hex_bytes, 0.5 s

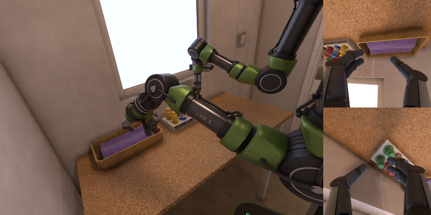R 169 337 872, -4 100 0, -22 -1 -97, 45, tips 0 -32 146, 12 31 147, -12 31 147. L -122 325 501, -17 82 55, -96 0 -29, 60, tips 0 39 146, 12 -38 147, -12 -38 147. Base. Camera 517, -6 45 89, 99 13 0

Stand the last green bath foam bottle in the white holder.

B1D77C7558268498088468007D880080082C80080082B80080080080080080080085C800800800800800800800800800800800800
